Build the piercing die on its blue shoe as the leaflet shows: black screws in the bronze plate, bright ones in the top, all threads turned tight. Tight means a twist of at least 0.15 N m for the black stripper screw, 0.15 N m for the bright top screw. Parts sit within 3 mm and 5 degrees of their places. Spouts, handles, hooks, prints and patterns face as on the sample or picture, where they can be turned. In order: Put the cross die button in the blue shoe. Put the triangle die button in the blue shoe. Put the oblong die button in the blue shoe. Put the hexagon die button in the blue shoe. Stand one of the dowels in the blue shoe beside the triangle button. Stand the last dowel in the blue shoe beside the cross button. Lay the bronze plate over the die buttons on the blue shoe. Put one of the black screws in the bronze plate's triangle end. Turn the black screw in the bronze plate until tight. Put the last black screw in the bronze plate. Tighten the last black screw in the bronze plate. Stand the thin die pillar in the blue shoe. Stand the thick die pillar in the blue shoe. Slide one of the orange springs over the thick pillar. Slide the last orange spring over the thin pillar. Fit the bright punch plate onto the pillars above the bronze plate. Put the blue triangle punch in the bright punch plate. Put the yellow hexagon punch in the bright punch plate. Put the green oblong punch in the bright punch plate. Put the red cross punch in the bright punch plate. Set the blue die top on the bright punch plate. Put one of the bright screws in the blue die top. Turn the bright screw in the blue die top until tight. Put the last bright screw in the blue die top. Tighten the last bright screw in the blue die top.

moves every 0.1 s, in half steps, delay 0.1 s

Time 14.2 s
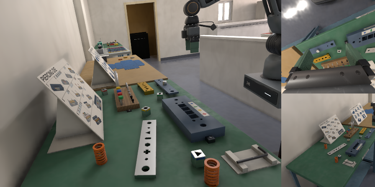C520 R559534484500600500497500400094e640462477

hold
R500494500
R500480500e500482500
R500464500e500464500
R500452500e500456500
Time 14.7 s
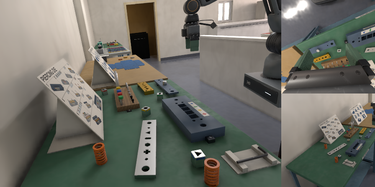C520 R559531484500600500497500400094e640461477

R500452500e501458499
R500458500e500460500
R500470500e497460500
hold
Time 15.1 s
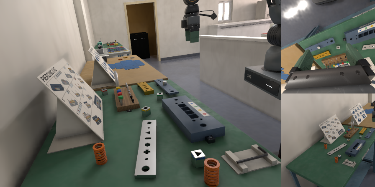C520 R559521484500600500497500400094e641452477

hold
hold
hold
hold
B501500499
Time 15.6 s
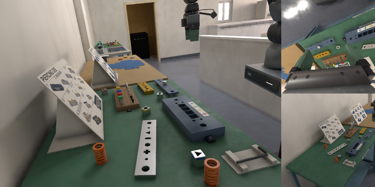C520 R559521484500600500497500400094e640449477

B508500491
B521500476
R494502503 B535499458
B546498445
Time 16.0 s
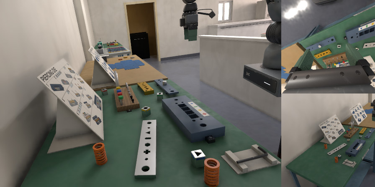C520 R556520487500600501495501400094e637449478

R499502504 B554497436
B560496431
B562496430
B559496434
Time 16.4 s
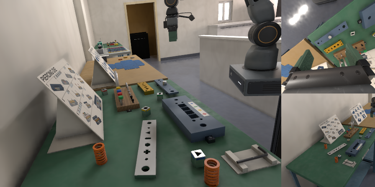C520 R538521513500600501476501403094e616449489

B553497440
B545497450
B534498463
R501498499 B521499478
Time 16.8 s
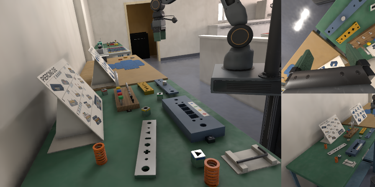C520 R524521542500600500459500409094e596449504

B508499495
R503496494 B503499509
B505500521
B510500534
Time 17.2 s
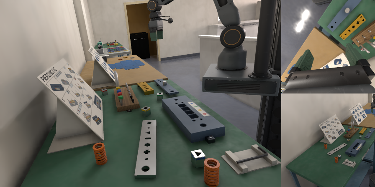C520 R521521548500600500456500410094e592449507

R497502500 B514500546
B516500557
R499500499 B519501566
R499500499 B521501574
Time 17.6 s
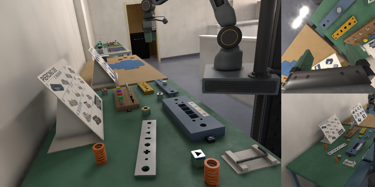C520 R509521536500600500467500406094e584449505

B523501578
B523501580
B523502581
B522502578
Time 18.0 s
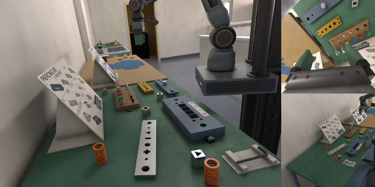C520 R493521512500600500489500401094e573449498

B521501572
B519501564
B516501555
B513501544
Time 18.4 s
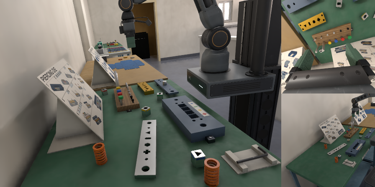C520 R482521486500600501510501400094e564449489

B509501531
B505500517
R500500503
hold
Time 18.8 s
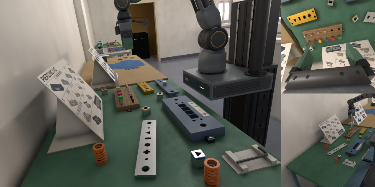C520 R479521473500600501520501402094e560449485

R500500503
hold
hold
hold
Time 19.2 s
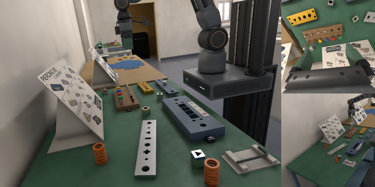C520 R479521473500600500520500402094e560449485

hold
R500486500
R496472499500500500460
R477466488500500500460
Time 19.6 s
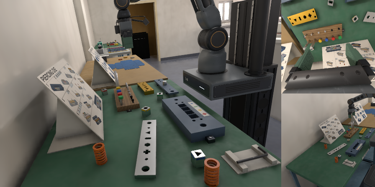C520 R479519473500600500520500402094e560449485

R454472478500502500460
R420494475500508500460
R398516482500518500462
R391540497500532500500
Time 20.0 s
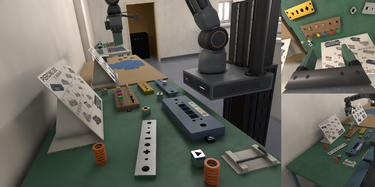C520 R467515469500600501516501401068e552452483

R395554516500546500500
R406566533500554500500
R416576546500558503500
R427582554500560503500
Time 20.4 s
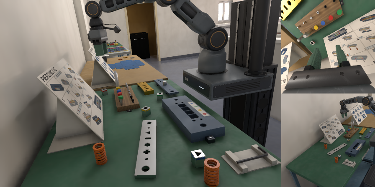C520 R445527473501600501482501402044e531467482

R439584563500562503500
R450588572500562500500
R461588575500560500500
R474590576500556503500
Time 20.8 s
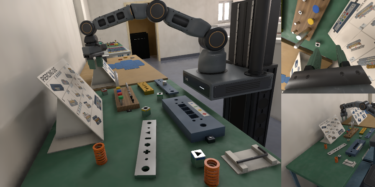C520 R432547489501600500436501423044e516488489

R484592578500552503500
R494592576501542501500
R499590574501530501500
R506582561500516500500
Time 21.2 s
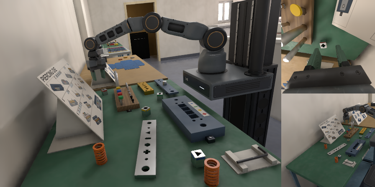C520 R430565503500600501416501445044e512496494

R511570545
R508552526
R504532510
R501514501
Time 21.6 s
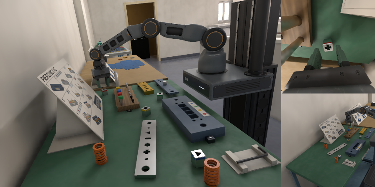C520 R432579512500600500414501449044e511502500

hold
hold
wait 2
R499510499
R499522499
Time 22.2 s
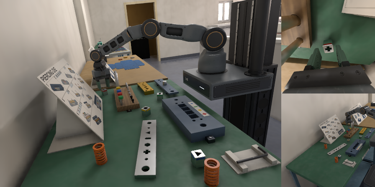C520 R431579512500600500414500449044e511503500

R499526499
R500520500
R501510499
hold
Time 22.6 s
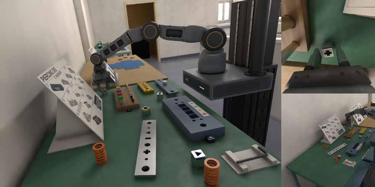C520 R431584511500600500414500449044e510506500

R500500500
R500500500500500500460
R500500500500500500460
R500500500500500500460
hold
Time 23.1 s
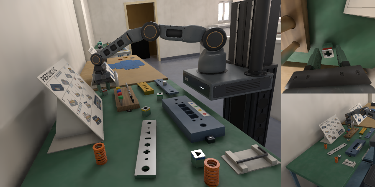C520 R431584511500600500414500449043e510506500

R500500500500500500462
hold
hold
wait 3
R500484500
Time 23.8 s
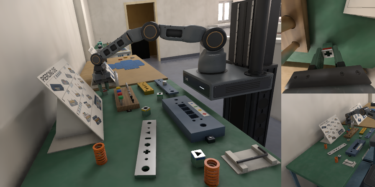C520 R431584511500600501414500449030e510506499

R500466497
R506440483
R516422462
R535426435500496500500
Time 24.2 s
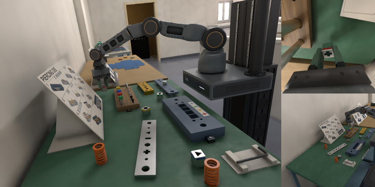C520 R432575509500600500414500449030e511501499

R552442413500492500500
R563460402500486500500
R569470402500478500500
R575480402500470500500
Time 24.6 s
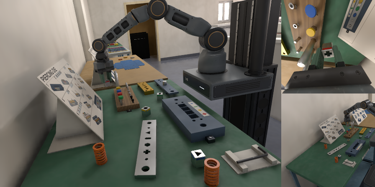C520 R444564490499600501419500442030e519481490

R576486403500466497500
R579490403500462497500
R580492405500460500500
R583494408500458500500
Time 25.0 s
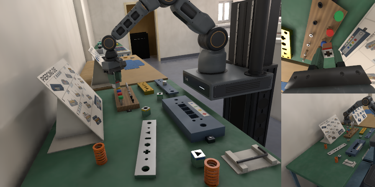C520 R460561469500600501437501423030e530468481

R584496409499460499500
R584498409499460499500
R586498410500460500500
R587500412500458500500
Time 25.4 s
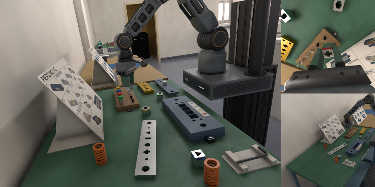C520 R479561449499600501463500407030e541460473

R589502413500458497500
R590504415500460497500
R590504415500460500500
R591506416500462500500
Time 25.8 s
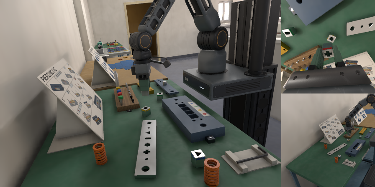C520 R501562429499600501496501400030e553456465

R593506418499466499500
R596508420499472499500
R598510423499478499500
R596516429500486500500
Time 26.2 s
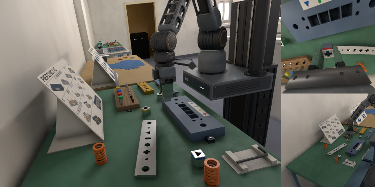C520 R519563414499600501515501401030e559455460

R593522437
R575530454499498499500
R553538471
R526536486
